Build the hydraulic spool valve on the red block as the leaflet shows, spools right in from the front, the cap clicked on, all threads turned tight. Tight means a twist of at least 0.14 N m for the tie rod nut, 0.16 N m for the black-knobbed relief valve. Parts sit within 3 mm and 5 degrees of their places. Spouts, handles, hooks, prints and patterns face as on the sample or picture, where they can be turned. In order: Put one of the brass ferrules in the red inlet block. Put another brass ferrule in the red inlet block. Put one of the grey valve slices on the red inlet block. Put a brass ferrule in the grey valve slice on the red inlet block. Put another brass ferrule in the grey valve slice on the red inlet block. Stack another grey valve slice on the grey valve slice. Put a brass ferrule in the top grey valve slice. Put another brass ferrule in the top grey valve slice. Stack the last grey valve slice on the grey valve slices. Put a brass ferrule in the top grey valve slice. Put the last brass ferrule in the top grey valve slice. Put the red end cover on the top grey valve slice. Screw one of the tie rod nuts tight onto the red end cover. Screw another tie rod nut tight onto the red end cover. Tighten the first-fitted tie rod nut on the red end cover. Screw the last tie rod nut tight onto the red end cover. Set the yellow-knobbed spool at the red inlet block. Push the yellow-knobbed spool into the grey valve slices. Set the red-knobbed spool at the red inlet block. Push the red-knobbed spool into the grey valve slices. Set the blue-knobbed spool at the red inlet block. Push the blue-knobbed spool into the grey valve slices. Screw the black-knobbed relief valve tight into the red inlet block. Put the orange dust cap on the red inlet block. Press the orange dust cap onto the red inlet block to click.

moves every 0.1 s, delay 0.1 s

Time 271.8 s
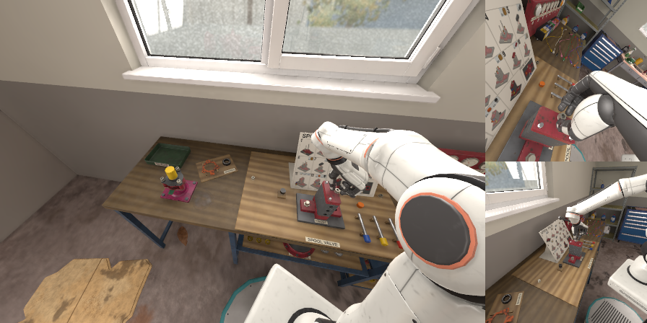C547 R600646348500600499598500480017t521547677i534586678m509586678r486557591l469557582e553537262

R499500497501453500500l501499501
R499500497501457500500l500499501
R499500498502461500500t500501500i500499500l500499502
R500499498502472500500t500505500i500495500m500495500
R500499499502488500500
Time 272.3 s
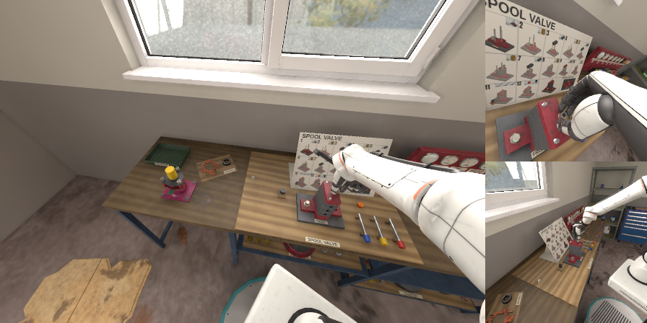C547 R600647348500600499582501557017t521548677i534585678m509586678r486557594l469556584e550532240

R500500500t501505498i499498499m500498499r500500499l501500499
Rt502514495i498495497m499494496r500500496l501500497
R499500499500511500500t501512496m499495497l501501496
R500499500500527500500t502518494i499492497m499492496r500500496l501501496
R500499501500538500500t502523491i498488496m500489495r500500496l501501496
